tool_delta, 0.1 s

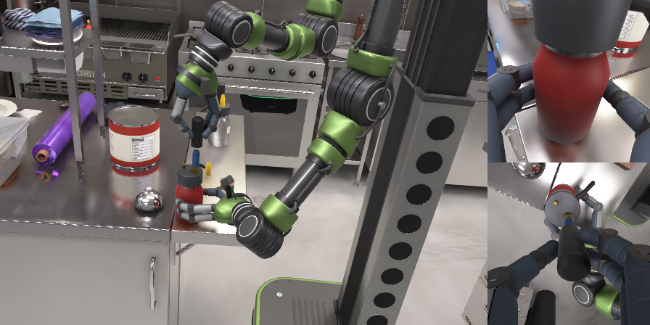R -67 415 888, 3 100 2, 86 -3 52, 16, tips 0 -16 144, 12 17 146, -12 17 146. L -74 595 894, -86 17 49, 49 0 87, 57, tips 0 38 145, 12 -36 146, -12 -36 146. Base. Camera 652, 4 48 88, 100 -9 0

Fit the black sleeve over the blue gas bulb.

R501500507500500500485t500512495i500490496m500490496 L500500500500500500485t500474494i500521496m500522496 B500500500
